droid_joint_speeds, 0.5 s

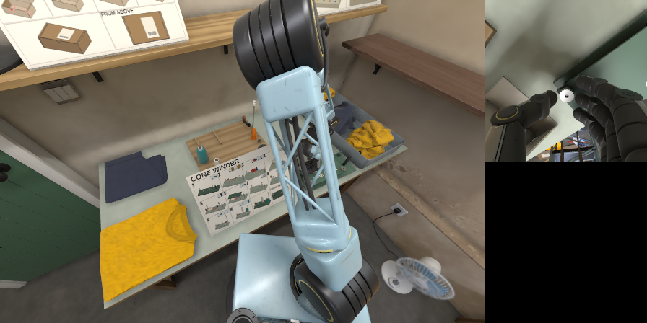R joints -40 37 -54 128 49 41 52, 550 -39 866, -2 1 -100, -20 -98 0, 28, tips 0 -26 176, 30 24 178, 0 25 178, -30 24 178. Torso joints 454. Base. Camera 14 210 1596, 59 5 -81, 9 -100 0

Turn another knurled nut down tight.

[0.36, -0.23, 0.46, 0.03, -0.36, -0.23, -1.54, 0.82, 0.000, 0.000, 0.000, 0.000, 0.000, 0.000, 0.000, 0.000, 0.000, 0.000, 0.000, 0.000, -0.001, 0.000, 0.000, 0.000]
